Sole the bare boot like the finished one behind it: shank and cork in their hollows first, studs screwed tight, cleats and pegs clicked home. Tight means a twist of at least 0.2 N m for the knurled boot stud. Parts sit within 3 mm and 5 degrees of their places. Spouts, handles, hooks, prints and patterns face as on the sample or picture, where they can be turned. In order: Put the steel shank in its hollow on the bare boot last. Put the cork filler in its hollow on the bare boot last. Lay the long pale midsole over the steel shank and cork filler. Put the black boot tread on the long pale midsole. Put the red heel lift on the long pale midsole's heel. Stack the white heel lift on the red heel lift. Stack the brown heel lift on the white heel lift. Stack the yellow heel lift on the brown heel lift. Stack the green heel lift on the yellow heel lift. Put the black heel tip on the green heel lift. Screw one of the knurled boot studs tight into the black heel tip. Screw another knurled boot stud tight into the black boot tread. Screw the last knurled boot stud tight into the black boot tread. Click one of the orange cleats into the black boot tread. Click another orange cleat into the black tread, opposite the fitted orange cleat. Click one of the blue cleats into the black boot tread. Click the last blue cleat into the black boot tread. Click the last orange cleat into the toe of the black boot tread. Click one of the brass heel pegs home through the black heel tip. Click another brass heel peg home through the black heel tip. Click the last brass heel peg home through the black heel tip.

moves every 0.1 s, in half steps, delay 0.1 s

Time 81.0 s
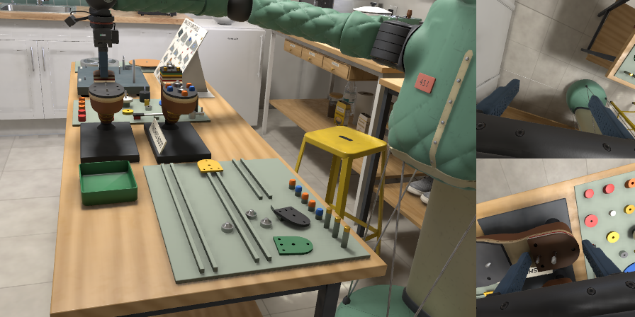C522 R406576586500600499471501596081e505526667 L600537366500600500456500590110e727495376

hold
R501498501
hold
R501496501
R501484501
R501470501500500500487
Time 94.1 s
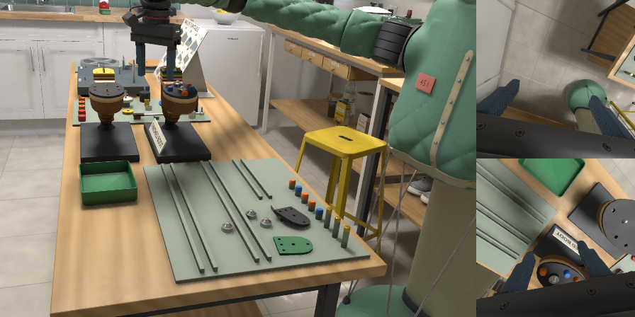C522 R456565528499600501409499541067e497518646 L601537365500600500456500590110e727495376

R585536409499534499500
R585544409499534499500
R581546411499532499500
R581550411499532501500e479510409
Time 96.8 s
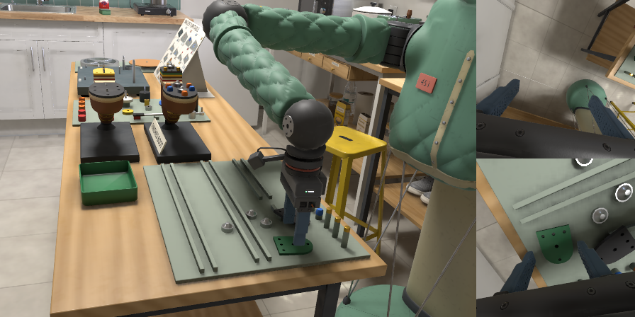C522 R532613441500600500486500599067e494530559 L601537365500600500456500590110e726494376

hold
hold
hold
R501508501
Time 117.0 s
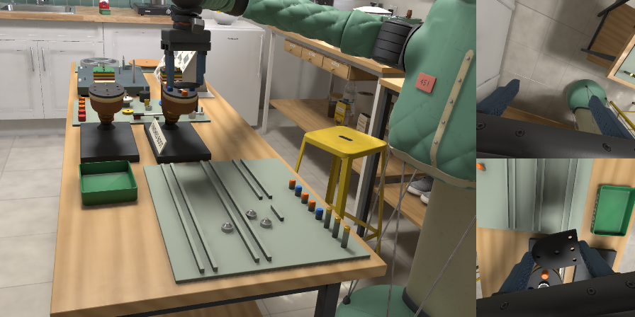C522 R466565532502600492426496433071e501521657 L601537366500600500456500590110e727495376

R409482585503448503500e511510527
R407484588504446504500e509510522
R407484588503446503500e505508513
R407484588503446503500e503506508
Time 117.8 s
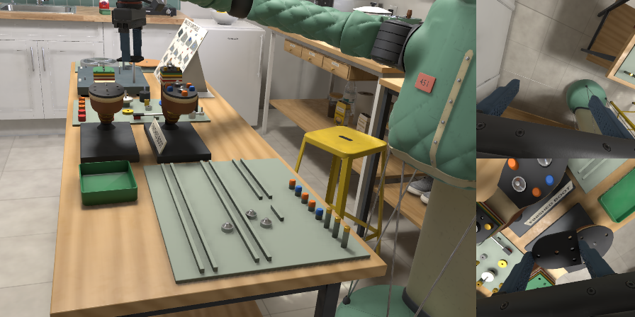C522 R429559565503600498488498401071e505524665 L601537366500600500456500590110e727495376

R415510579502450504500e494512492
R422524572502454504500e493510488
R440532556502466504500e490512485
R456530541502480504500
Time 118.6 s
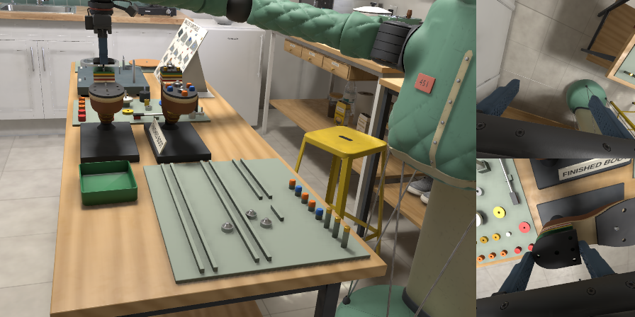C522 R406567586500600500528500404071e505527666 L600537366500600500456500590110e727495376

hold
R501498501
hold
hold
R501498501
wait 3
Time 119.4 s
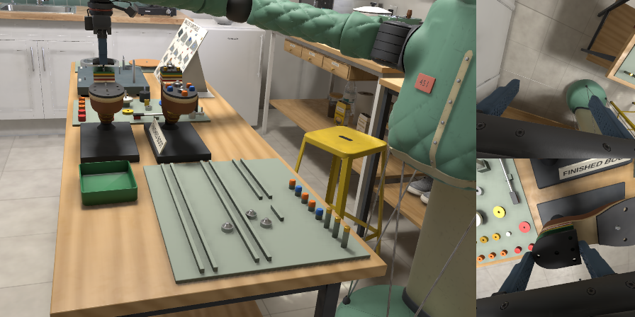C522 R406568586500600500528500404071e505527666 L600537366500600500456500590110e727495376

R501502501
R501508501500498500500
R501510501
R501510501
R501510501
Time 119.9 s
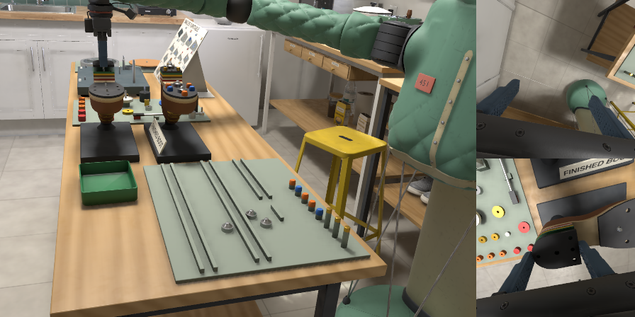C522 R406570586500600500529500404071e504528666 L600537366500600500456500590110e727495376

R501510501
R503508500
R503506500499500501510
R501504501
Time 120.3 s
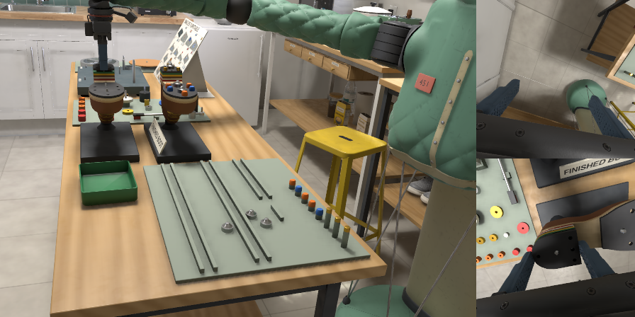C522 R406572586500600500529500404071e504529666 L601537366500600500456500590110e727495376

hold
hold
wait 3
R503484503
R504468501500500500460
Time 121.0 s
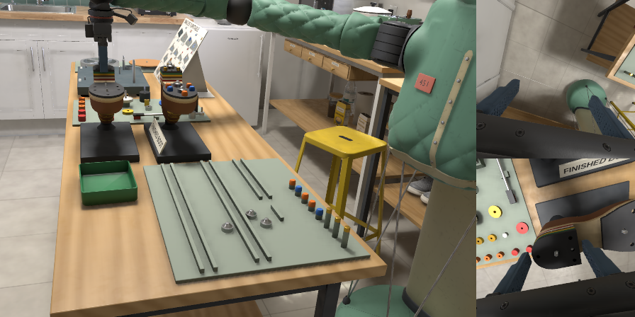C522 R406573586500600499529499404081e505529666 L601537366500600500456500590110e727495376

R511444491500502500460
R525432477500502500460
R551442449501502501460
R574468424500502500480e491484480
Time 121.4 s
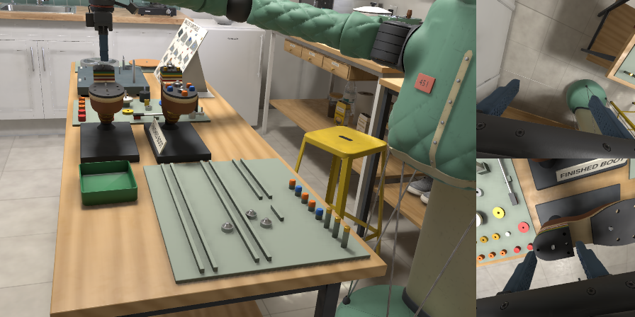C522 R408563584500600499528499404052e505526665 L600537366500600500456500590110e727495376

R587490407500502500500e489492479
R589500405500504500500e488494475
R588512409e485498469
R590512406499502499500
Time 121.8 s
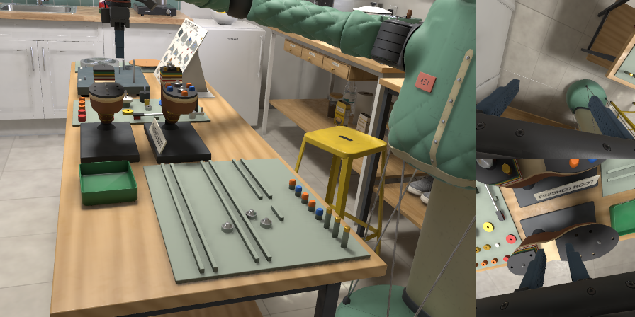C522 R424560566499600500526500404032e504524664 L601537366500600500456500590110e727495376

R588514409499502499500
R588518409499504499500
R586520411e479498453
R583524414499502499500
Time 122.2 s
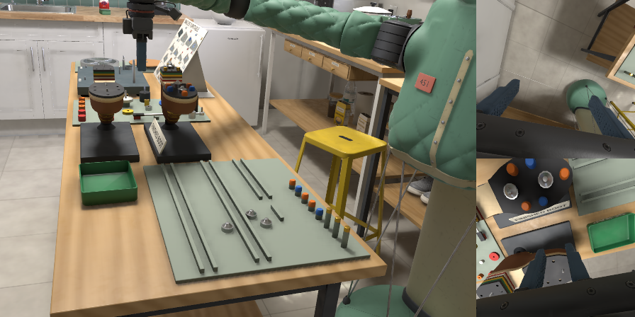C522 R443563546499600500524500403032e501524658 L601537366500600500456500590110e727495376

R585534412499502499500
R583544414
R582552415499504499500e474514432
R577554421e477512434
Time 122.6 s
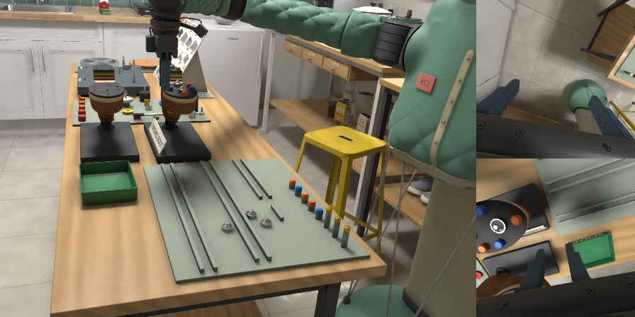C522 R462572524499600500523500403032e496525645 L601537365500600500456500590110e727495376

R577556424500502500500
R577558424500502500500
R579558418499502499500
R578558420499504499500e479526414
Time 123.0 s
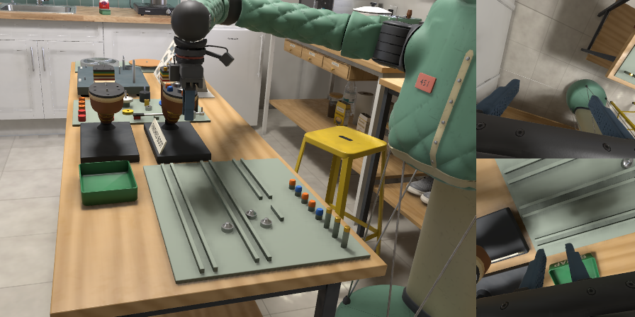C522 R478585507499600500520500402032e491529632 L601537366500600500456500590110e727494376

R578560420e481522409
R577558421500502500500
R575558423500502500500
R577556421
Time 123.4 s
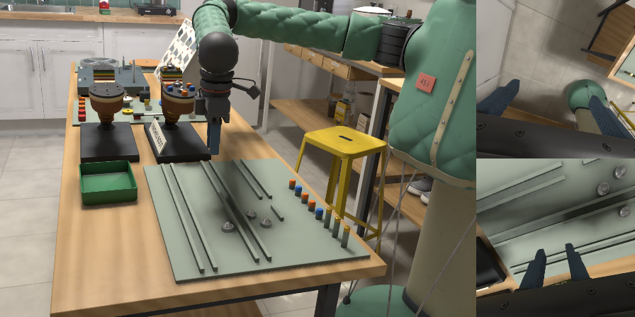C522 R492596492500600500519501402032e489532618 L601537365500600500456500590110e727494376

R574556424497502500500
R567550431497502500500e498528408
R555540447
R545532457500502500500
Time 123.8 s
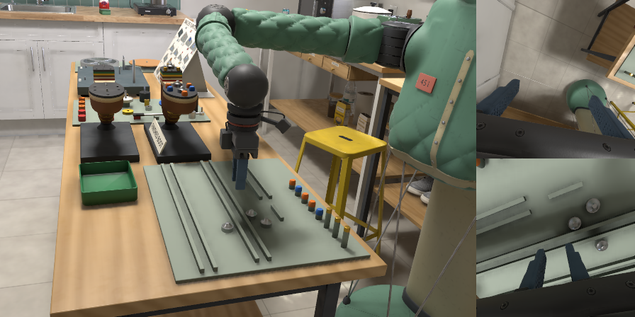C522 R509609474500600500517500401032e487538596 L601537365500600500456500590110e727494376

R529520472
R518512484
R508504494
R503500500
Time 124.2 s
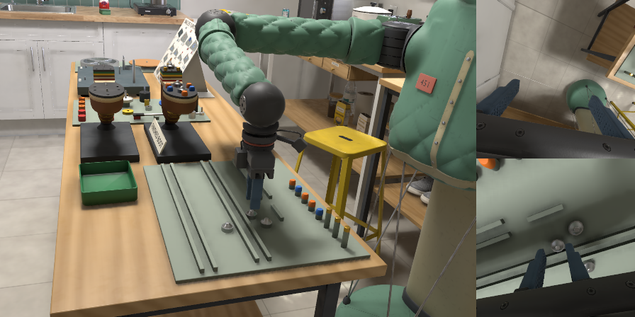C522 R514614469500600500516501401032e487540591 L601537365500600500456500590110e726494376

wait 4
R500496503
hold
hold
hold
R500506503
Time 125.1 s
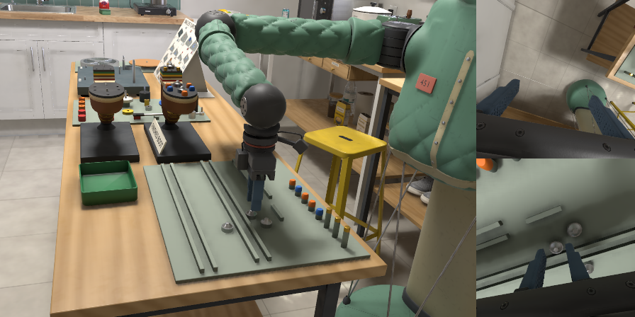C522 R514614468500600500516500401032e487540590 L601537366500600500456500590110e727494376

R500514503499498499500
R500522503
R500522503
R501520501
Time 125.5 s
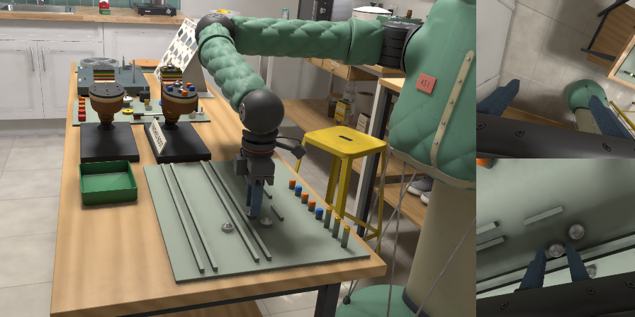C522 R514618468500600500517500401032e487542591 L601537366500600500456500590110e727494376

R501514501
hold
R502500504
R502498504500500500482
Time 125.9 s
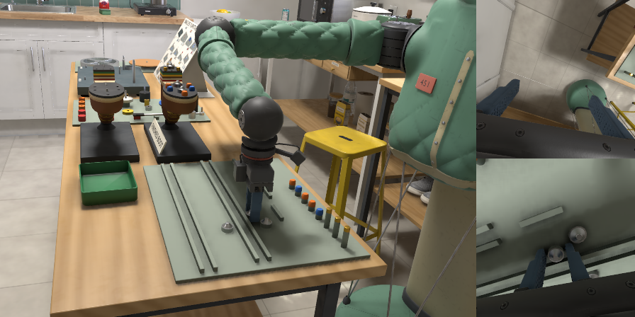C522 R514620468500600500517500401032e487544590 L601537365500600500456500590110e727494376

hold
hold
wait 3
R501484501
R500470503
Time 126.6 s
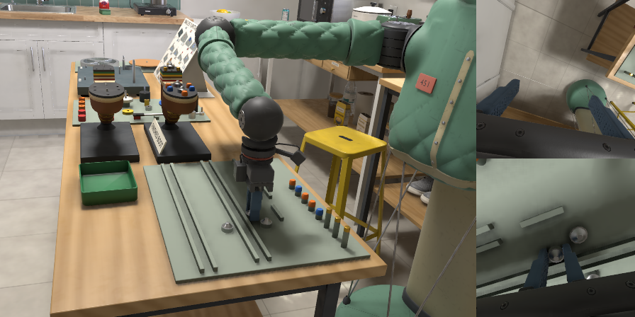C522 R514620468500600500517500401024e487544590 L601537366500600500456500590110e727494376

R493454510
R484444520500498500500
R462436544500496500500e499464542
R441434566500494500500
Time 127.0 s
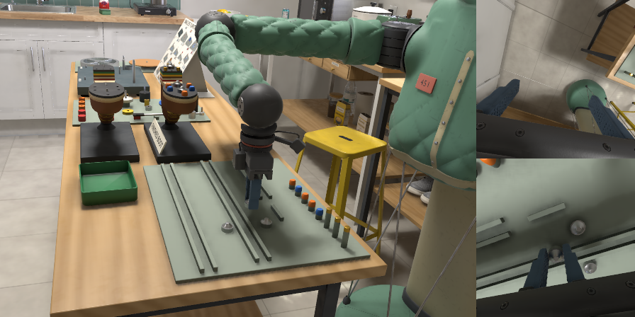C522 R512611471500600500518500402024e487538596 L601537365500600500456500590110e726494376

R429436582500494500500
R425438586500494500500
R422438586500494500500
R422438586501494501500
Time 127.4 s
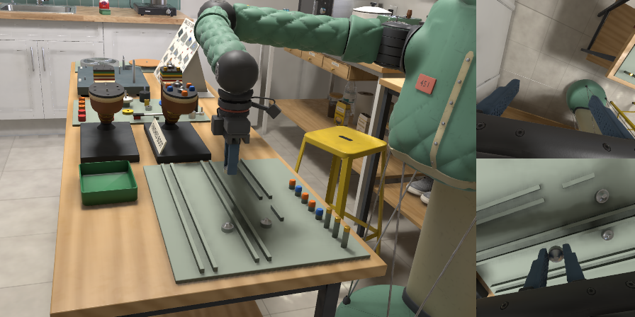C522 R497598488500600500522499403024e488533616 L601537366500600500456500590110e727495376

R426438584501494501500e512476572
R421436587500494500500e515476574
R422438586500494500500e516480567
R424440587500494500500
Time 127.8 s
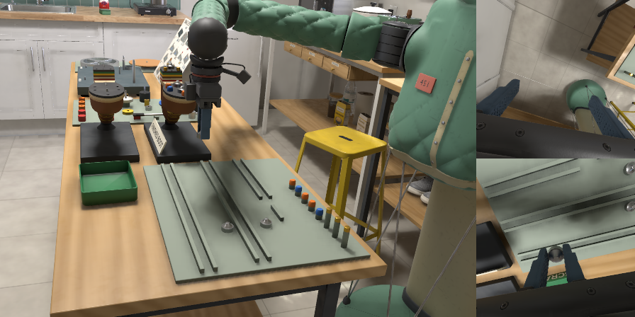C522 R480586505500600499527499404024e492527634 L601537365500600500456500590110e727495376

R424438585
R425440586501494501500
R422444586501494501500e517486546
R419448589500494500500e517488543
